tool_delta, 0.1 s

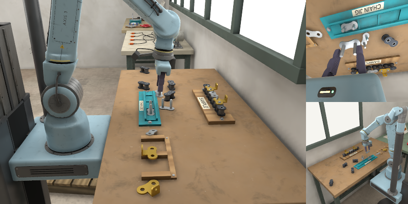R 22 309 873, -11 99 2, -6 -3 100, 40. Camera 422, 0 40 92, 100 0 0

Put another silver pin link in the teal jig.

R517542515499503501491
